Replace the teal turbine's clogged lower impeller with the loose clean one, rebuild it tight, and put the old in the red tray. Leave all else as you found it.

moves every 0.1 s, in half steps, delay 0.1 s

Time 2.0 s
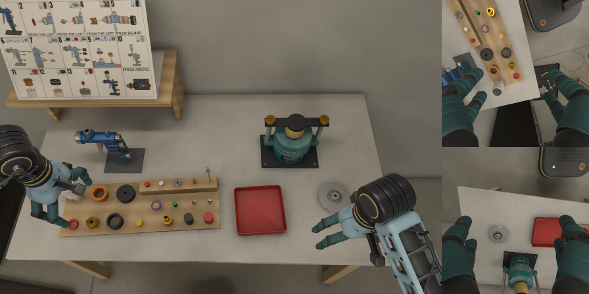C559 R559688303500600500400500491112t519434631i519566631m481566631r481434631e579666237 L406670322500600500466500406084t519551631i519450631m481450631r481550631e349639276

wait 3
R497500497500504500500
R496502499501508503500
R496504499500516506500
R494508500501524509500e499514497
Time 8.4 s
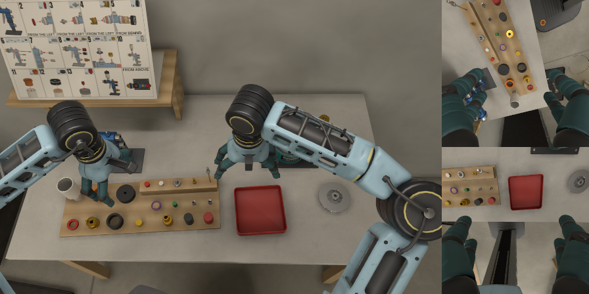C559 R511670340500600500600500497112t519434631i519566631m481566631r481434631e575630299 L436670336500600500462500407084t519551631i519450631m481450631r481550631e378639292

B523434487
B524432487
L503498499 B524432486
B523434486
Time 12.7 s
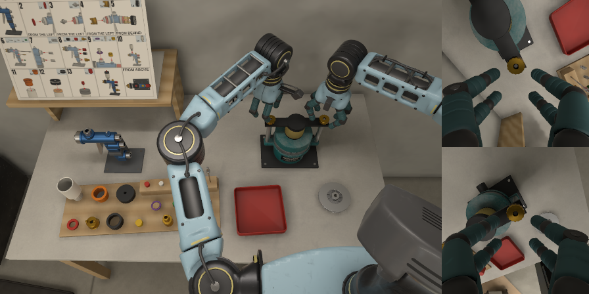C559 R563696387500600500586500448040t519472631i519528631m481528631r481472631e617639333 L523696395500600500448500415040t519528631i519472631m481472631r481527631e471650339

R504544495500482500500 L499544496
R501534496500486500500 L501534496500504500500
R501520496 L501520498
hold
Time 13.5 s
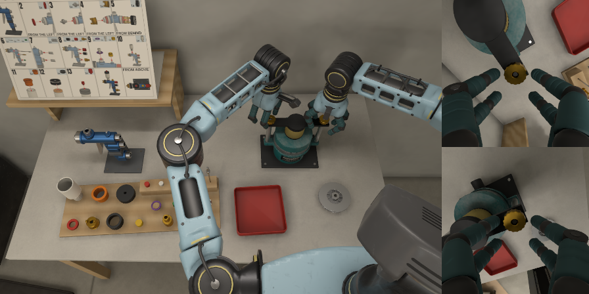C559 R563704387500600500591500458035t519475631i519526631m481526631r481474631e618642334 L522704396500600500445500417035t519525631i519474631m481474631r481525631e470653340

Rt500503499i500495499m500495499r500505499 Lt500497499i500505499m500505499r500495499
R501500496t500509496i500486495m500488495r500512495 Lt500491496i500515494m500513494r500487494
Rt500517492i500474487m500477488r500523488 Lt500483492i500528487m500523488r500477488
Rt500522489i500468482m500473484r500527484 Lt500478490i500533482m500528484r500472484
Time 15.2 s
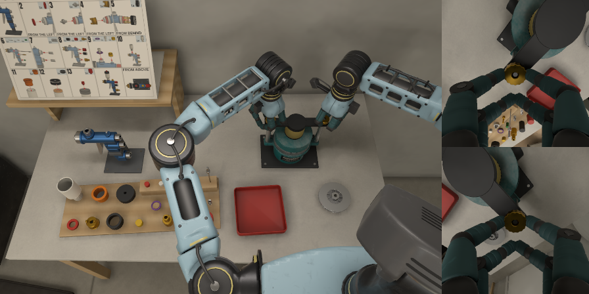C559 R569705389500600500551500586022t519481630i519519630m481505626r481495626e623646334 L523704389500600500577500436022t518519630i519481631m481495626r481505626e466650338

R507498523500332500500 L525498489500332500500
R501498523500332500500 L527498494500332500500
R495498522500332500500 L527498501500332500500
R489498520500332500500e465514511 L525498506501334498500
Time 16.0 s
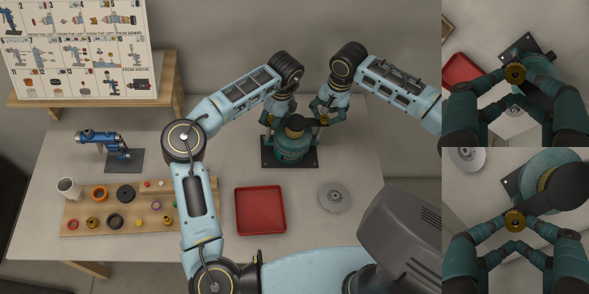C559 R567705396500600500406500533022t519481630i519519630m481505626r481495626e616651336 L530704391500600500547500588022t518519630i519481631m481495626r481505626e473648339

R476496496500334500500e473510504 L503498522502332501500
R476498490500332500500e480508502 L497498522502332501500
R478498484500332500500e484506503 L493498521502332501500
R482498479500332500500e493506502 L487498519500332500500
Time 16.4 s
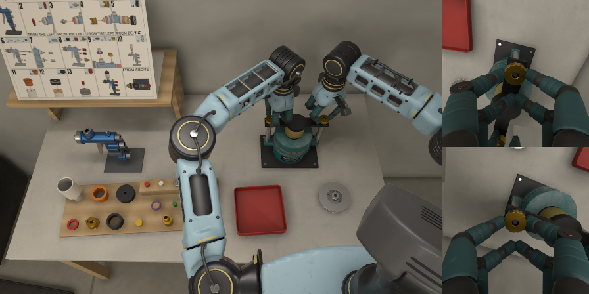C559 R563705395500600500409500458022t519481630i519519631m481505626r481495626e613651337 L531704394500600500472500596022t518519630i519481631m481495626r481505626e476646340

R487498477500332500500e503504499 L482498515500332500500
R492498474500332500500 L480498510500334500500
R497496472500332500500 L477498505502334501500
R501496471500334500500 L475498500502334501500
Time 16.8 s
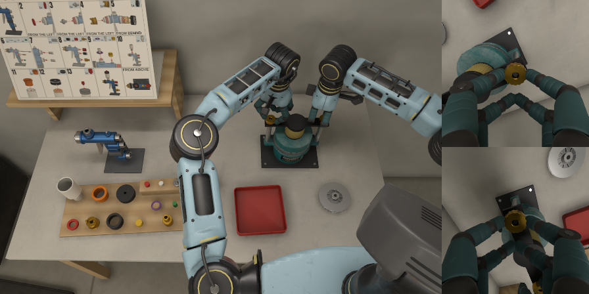C559 R561705392500600500476500403022t519481630i519519630m481505626r481495626e614652337 L528704397500600500408500539022t518519630i519481631m481495626r481505626e477645340

R507498473500350500500t500520492i500469485m500483490r500517490e520504498 L477498494500348500500t500480492i500531484m500518489r500482489
R504498487500432500500t500507498i500489496m500494497r500506497e507498498 L491498495500430500500t500493498i500511496m500506497r500494497
R500498500500526500500t500499500i500501500m500501500r500499500 L505498497500526500500t500501500i500499500m500499500r500501500
R498498514500606500500t500497500i500503500m500503500r500497500 L518498497500606500500t500503500i500497500m500497500r500503500
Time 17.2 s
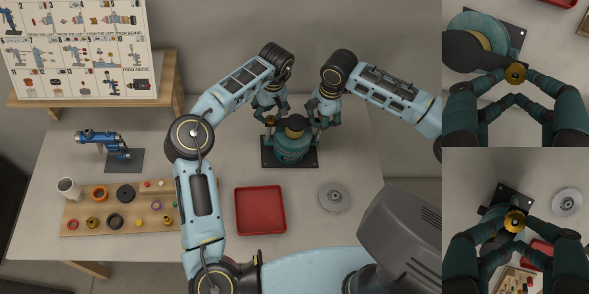C559 R561704390500600500536500407024t519480631i519520631m481506626r481494626e616652336 L525704397500600500402500478024t518520630i519480631m481494626r481506627e475644339

R499498521502646501500t500496500i500505500m500505500r500495500 L525498496500646500500t500505500i500495500m500495500r500505500
R503498522502660501500t500494500i500507500m500513503r500487503e479498501 L526498492500660500500t500507500i500494500m500487503r500513503
R508498521502664501500t500494500i500506500m500515504r500486504e480496502 L523498487500664500500t500507501i500496500m500486504r500515504
R513498519500666500500t500498500i500502500m500513504r500487504e485492499 L521498482502666501500t500503500i500498500m500487503r500514503
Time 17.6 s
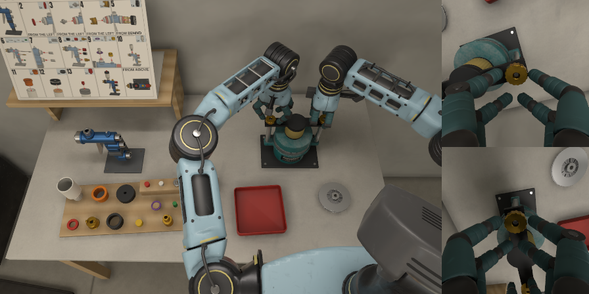C559 R561704393500600500470500405035t519474631i519525631m481514628r481486628e614653337 L529704397500600500410500544035t518526630i519475631m481486628r481513628e477646340

R518498516500668500500m500509502r500491502 L516500476502668501500t500499500m500491502r500509502
R523498512500668500500m500505501 L511500474500668500500t500498500r500505501
R525500506500668500500m500503501r500497501 L505500472500668500500r500503501
R527500502500666500500r500498501e514494496 L501498473500666500500
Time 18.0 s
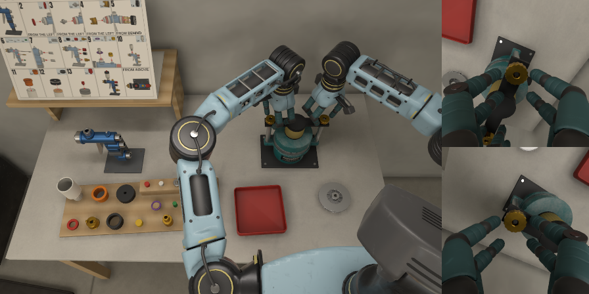C559 R564704396500600500403500474037t519473631i519527631m481525631r481475630e614652337 L531704393500600500489500599036t518526631i519474631m481475631r481525631e476647340

R527500496500666500500 L497498472500666500500
R525498489501666498500m500501500 L490498473500666500500
R524498485500668500500 L485498476500668500500r500501500
R519498481500668500500e527490494 L479498480500668500500e477506494
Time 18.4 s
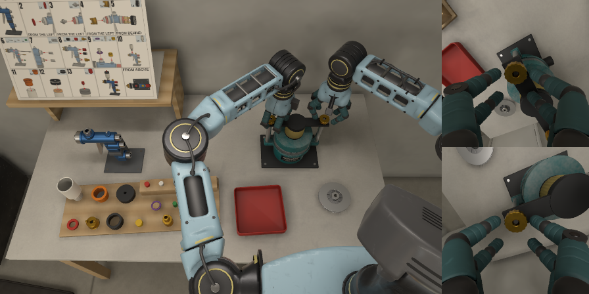C559 R568704395500600500413500549037t519473631i519527631m481526631r481474631e616651336 L530704390500600500561500579036t518526631i519474631m481475631r481525631e473648339

R516498478502668501500e525486494 L477500486500668500500e477504494
R511498474500666500500e521484492 L475498492500666500500
R506498470500666500500e519486494 L473498498500666500500
R499498470500666500500e513486494 L473498504500666500500
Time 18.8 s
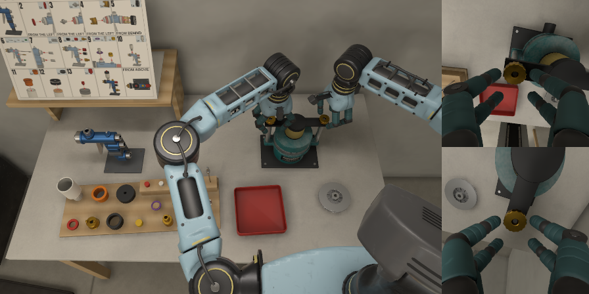C559 R570704392500600500482500598037t519473631i519527631m481526631r481474631e621649335 L527704388500600500600500502036t518526631i519474631m481475631r481526631e469649338

R494500473500668500500e508486494 L474500508500668500500
R489500475500668500500e501486496 L479500512500668500500
R484498478500668500500e494486498 L482500517500668500500
R479500480500668500500e487486500 L489498520500666500500
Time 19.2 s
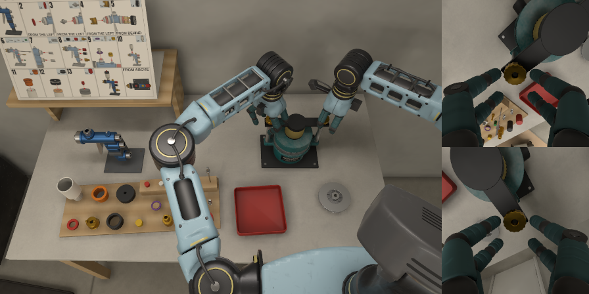C559 R568704388500600500573500568037t519473631i519527631m481526631r481474631e623645334 L523704390500600500556500417036t518526631i519474631m481475631r481526631e466651338

R477498486500668500500e481486500 L492498523500666500500
R475498492500666500500e476490503 L499498523500666500500
R476498496502658501500t500505500i500495500m500494500r500506500e474488502 L503498522502660501500t500494500i500506500m500505500r500494500
R481498500502618501500t500511500i500489500m500488500r500511500 L506498515502620501500t500495500i500504500m500503500r500496500
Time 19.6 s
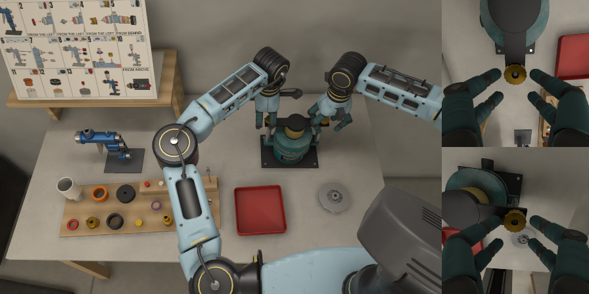C559 R565704387500600500600500498037t519474631i519526631m481526631r481474631e621644334 L522704394500600500483500401036t518526631i519474631m481475631r481526631e468652339

Rt500511500i500489500m500489500 L504500508t500493498i500512497m500511497r500488497
R496498499500532500500t500505499i500491498m500491498r500510497 Lt500496500i500504500m500503500r500496500
R501500498t500513494i500477490m500480491r500521490 Lt500501501i500499501m500503501r500496501
Rt500523488i500464479m500470481r500531480 Lm500501502r500498502
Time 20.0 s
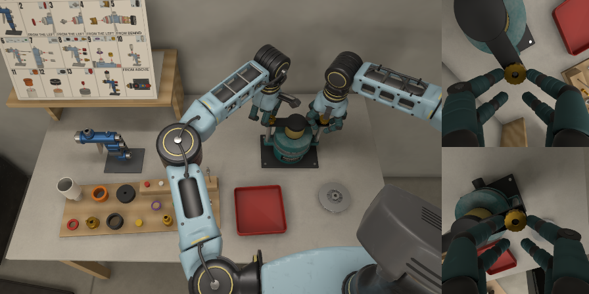C559 R563704387500600500591500458025t518479631i519521632m481514630r481486630e619642334 L522704395500600500445500416027t518521631i519478631m481482630r481518630e470653339

Rt500524487i500464478m500472481r500528481 Lt500501500i500499500m500503501r500497501
Rt500527487i500461477m500476484r500524484 Lt500497499i500504499m500502499r500497499
Rr500523485 L501498498500500500500t500485495i500521493m500518493r500482492
Lt500476490i500535483m500530483r500469482
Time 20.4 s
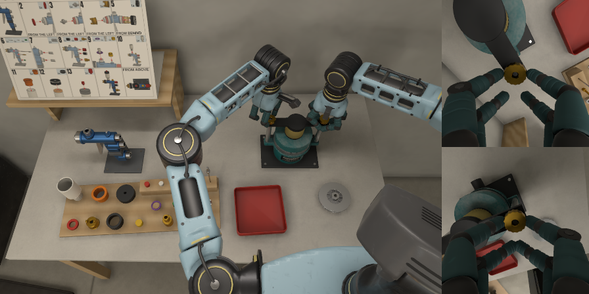C559 R563704387500600500590500457022t518481630i519519630m481505626r481496625e618642334 L522704395500600500445500417025t518520631i519479631m481486630r481513630e470653339

Lt500473487i500540477m500534478r500466477
Lm500525483r500475482
Lt500473487i500539477m500525483r500475483
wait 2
R510498495500450500500t500524490i500464480m500479487r500520487 L499498489500450500500t501475489i500537479m500523485r500478485
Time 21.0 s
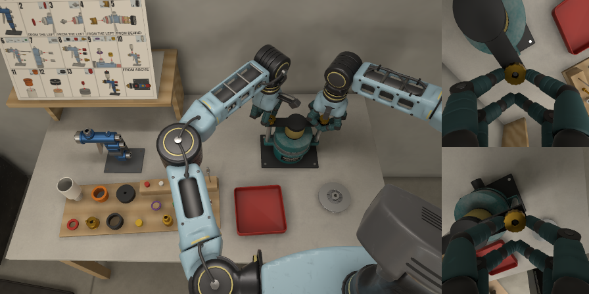C559 R563704387500600500591500458022t518481630i519519630m481506626r481496626e618642334 L522704395500600500444500417022t518519630i519480631m481494627r481504626e470653339

R516496495500402500500t500523491i500466482m500481489r500519489 L496498482500402500500t501477490i500535481m500521487r500479487
R525496496500360500500t500522492i500467483m500482490r500517490e521512499 L497498476500360500500t500478491i500533483m500519489r500481488
R527496501500342500500t500521492i500468484m500483490r500516491e521514499 L501498473500342500500t500479491i500532484r500482489
R526498504500336500500i500469484m500484490e515514501 L505498472500336500500m500518490
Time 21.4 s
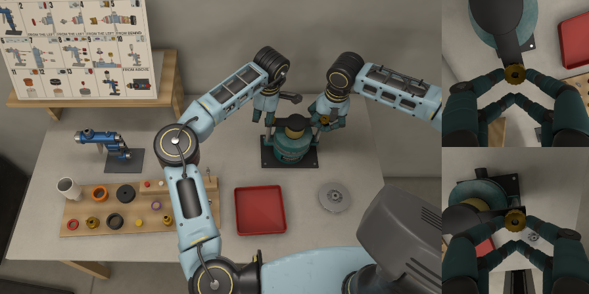C559 R565704387500600500600500504022t518480630i519519631m481506627r481495626e621644334 L522704393500600500489500401022t519519630i519480631m481494627r481504627e467652339

R524498510499334502500t500520492i500470485m500484491r500515491e509518503 L511498472500334500500t500480492i500531485m500517490r500483490
R520498515500332500500m500485491e503518503 L516498476500332500500
R517498518500332500500e496516505 L520498479501332498500
R511498523500332500500i500471486r500514492 L522498484501332498500i500530485r500484490
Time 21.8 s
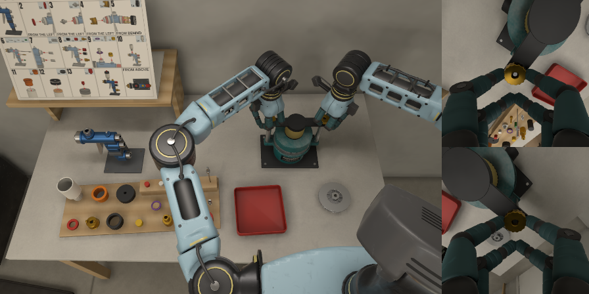C559 R569704388500600500560500580023t518480630i519519631m481506627r481495626e623646334 L523704390499600500570501428023t518519630i519480631m481494627r481504627e466651338

R505498523500332500500m500485492 L525498489501332498500m500516491r500484491
R499498523500332500500 L527498494500332500500i500530486
R495498522500332500500t500519493e472516510 L527498501500332500500t500481493e529486508
R489498520500332500500e468512508 L525498506500332500500
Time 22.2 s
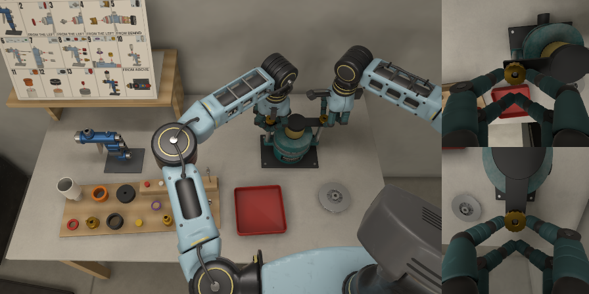C559 R570704392500600500487500599023t518480630i519519631m481506627r481495626e621649335 L526704388500600500600500498023t518519630i519480631m481494627r481504627e468650338

R484498516500334500500e463510509 L522498511501332498500
R481498513500334500500e464510507 L518498514501332498500
R477498507500332500500e467508504 L515498518500334500500
R477498501500332500500 L508498520500334500500
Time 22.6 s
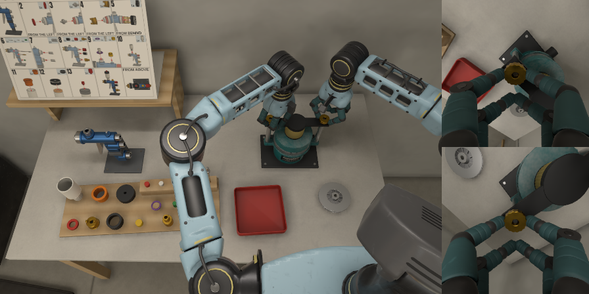C559 R568704395500600500415500553023t518481630i519519631m481506627r481495626e617650336 L530704390500600500565500576023t518519630i519480631m481494627r481504627e472648339

R476498496500332500500 L503498522500334500500
R476498490500332500500 L497498522502332501500
R478498484500332500500e487508502 L493498521502332501500
R482498479500332500500e496502499 L487498519502332501500
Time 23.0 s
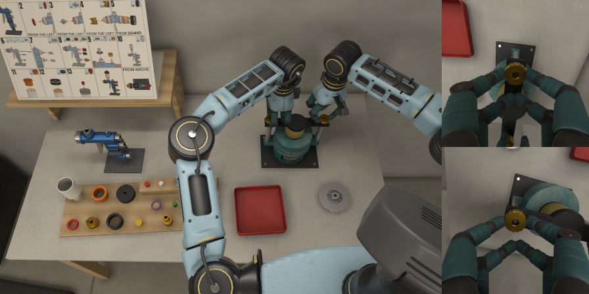C559 R564704396500600500405500468023t518481630i519520631m481506627r481495626e613652337 L531704394500600500483500598023t518519631i519480631m481494627r481504627e476647340

R487498477500332500500 L482498515500332500500
R492498472500332500500 L480498510500332500500
R497498472500334500500 L477498505500332500500
R503498472500334500500e520504498 L475498500500332500500
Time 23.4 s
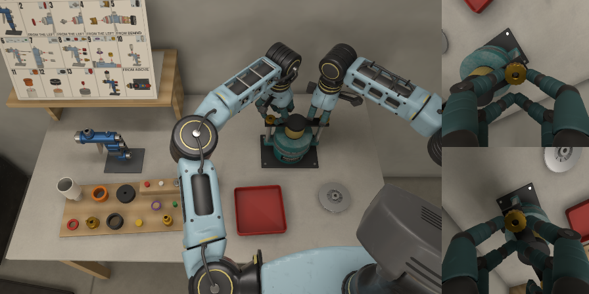C559 R561704392500600500476500403023t518481630i519519631m481506627r481495626e614652337 L528704397500600500408500539023t518519631i519481631m481494627r481504627e477646340

R507498473500350500500t500514495i500477490m500489494r500511494e520502498 L477498494500350500500t500485495i500522491m500512494r500488494
R504498487500430500500t500505498i500492497m500496498r500504498e507498498 L491498495500432500500t500495499i500508498m500504498r500496498
R499498502500526500500t500499500i500501500m500501500r500499500e489500501 L505498497500528500500t500501500i500499500m500499500r500501500
R498498514500606500500t500497500i500503500m500503500r500497500 L518498497500606500500t500503500i500497500m500497500r500503500
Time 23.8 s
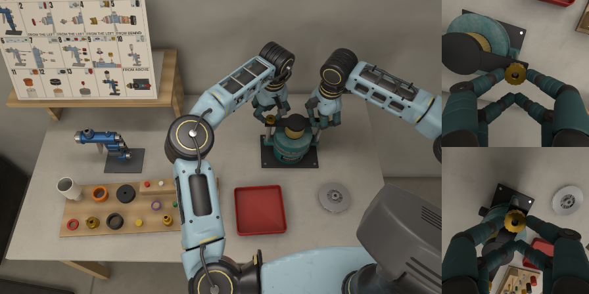C559 R561704389500600500541500409024t518480631i519520631m481506627r481495626e617652336 L525704397500600500404500474024t518520631i519480631m481494627r481505627e475644339

R499498521500646500500t500495500i500505500m500505500r500495500 L525498496500644500500t500505500i500495500m500495500r500505500
R503498522500660500500t500493500i500507500m500513502r500486503e476498503 L526498492502660501500t500508500i500493499m500487502r500515502e517508506
R510498522502664501500i500505500m500514503r500485504e480496502 L523498487502664501500t501507500i500496500m500486503r500516503e513506506
R513498519502666501500t500499500i500502500m500513503r500486503e487494500 L521500482500666500500t501502500i500499500m500487503r500514503e506506502
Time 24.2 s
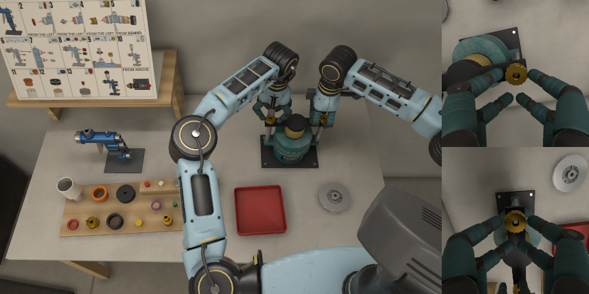C559 R561704393500600499470499405036t518474631i519526631m481515628r481487628e613652337 L529704397500600500410500544036t518527631i519474631m481485628r481514628e477646340

R518498516502668501500m500508502r500491502e496496499 L516500476500668500500t500498500
R522498511502668501500i500499500m500505501e503496499 L511500474500668500500m500495501r500505501
R525498506500668500500r500497501e507494498 L505498472500668500500
R527500501500666500500 L501498473500666500500
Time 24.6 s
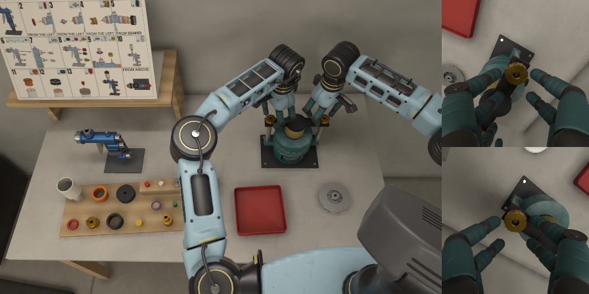C559 R564704395500600500407500463037t518474631i519527631m481525630r481476630e614651337 L531704394500600500478500598036t518526631i519474631m481475631r481524631e476647340

R527500496500666500500 L494498473500666500500
R524498491500666500500 L490498473500666500500
R524498485500668500500e525492496 L484498478500666500500
R519498481500668500500e526486492 L481498481500668500500
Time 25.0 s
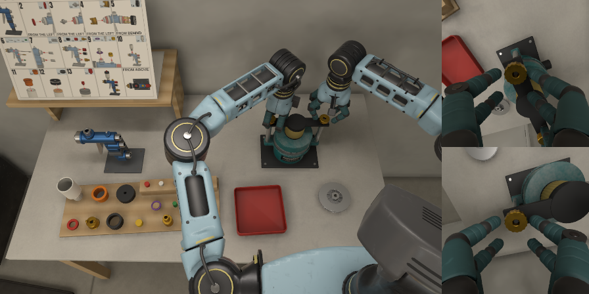C559 R567704395500600500408500539036t518474631i519526631m481525631r481475631e616651336 L530704390500600500552500585036t518526631i519474631m481474631r481525631e473648339

R516498476500668500500 L477500486500668500500
R511500474500666500500 L475500492500668500500
R505500472500666500500 L474498496500666500500
R499500472500666500500e513486494 L474500502500666500500
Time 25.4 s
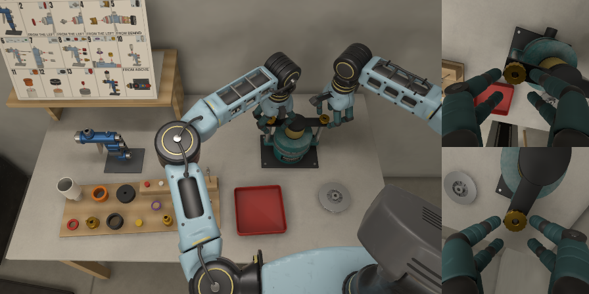C559 R570704393500600500472500596036t518474631i519526631m481525631r481475631e621649335 L527704388500600500599500513036t518526631i519474631m481474631r481525631e469649339

R494498473500668500500e508484494 L475498506500666500500
R490498473500668500500e501482496 L479500512500668500500
R485498476500668500500e494484498 L482498517500668500500
R481500481500668500500e488484498 L489498522500668500500
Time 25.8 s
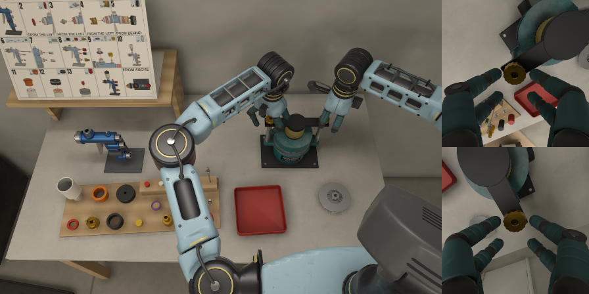C559 R569704389500600500556500583036t518474631i519526631m481525631r481475631e623646334 L523704389500600500573500432036t518526631i519474631m481474631r481525631e466651338

R477498486502668501500 L492498523500668500500
R475498492502668501500 L499498523500666500500
R476498496500658500500t500505500i500494500m500495500r500506500 L503498522500658500500t500494500i500506500m500505500r500495500
R481498500500618500500t500511500i500488500m500489500r500511500 L506498515502618501500t500497500i500503500m500502500r500498500
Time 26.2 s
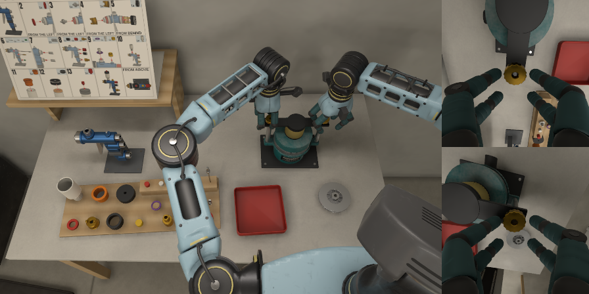C559 R566704387500600500600500509036t518474631i519526631m481525631r481475631e621644334 L522704393500600500493500400036t518526631i519474631m481474631r481525631e468653339

R489498501500570500500t500511500 L504500508502570501500t500492498i500513497m500512497r500488497
Rt500503499i500494498m500494499r500506498 Lt500495500i500505500m500504500r500496500
Rt501509496i500483493m500488495r500513494 Lt500501500i500501500m500504500r500496500
R501500496t501516492i500473486m500480489r500521488 L501500498500504500500i500499500m500502501r500498501
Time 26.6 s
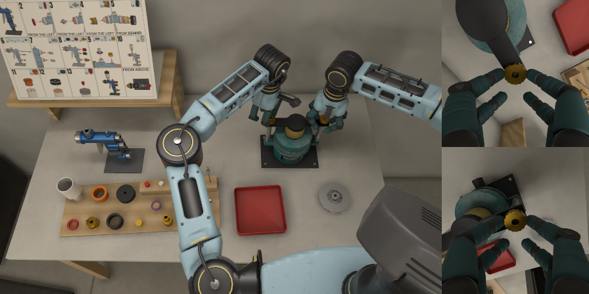C559 R563704387500600500591500458026t518479631i519521632m481516630r481485630e619643334 L522704395500600500445500416026t518521631i519478631m481482630r481518630e470653340

Rt500517493i500473487m500480490r500520490e496496501 L501500498t500501500m500503501r500497501
Rt500520492i500471486m500484492r500515492 Lm500503501r500497501
Ri500472487m500487494r500513494 Lt500492498i500513496m500509497r500491497
Lt500484495i500524491m500519491r500481491
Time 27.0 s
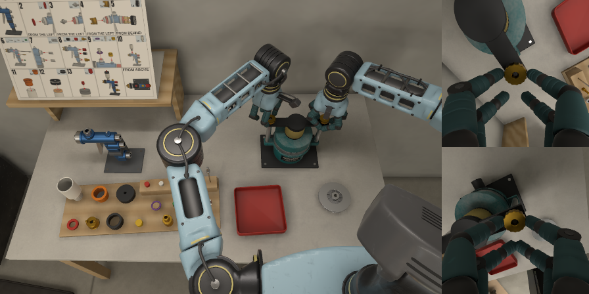C559 R563704387500600500591500458023t518480630i519519630m481506626r481495625e619642334 L523704395500600500444500417029t518522631i519477631m481484631r481515631e470653340

Rm500487493 Lt500480492i500531486m500525486r500475486
Lm500519489r500481489
Lt500481492i500530486m500516491r500484491
hold
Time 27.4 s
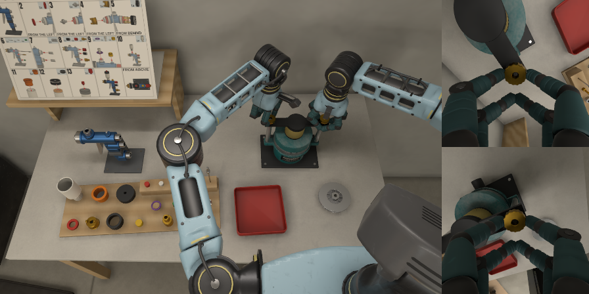C559 R563704387500600500591500458023t519480630i519519631m481506626r481495626e619642334 L523704395500600500444500417023t518519630i519480631m481495626r481505626e470653340

hold
R509498497500452500500 L497498489500450500500
R516498495500402500500 L496498482500402500500e491494497
R524498497500360500500 L496498475500360500500e484490492
R527498501500342500500e519514500 L499498472500342500500e485488493
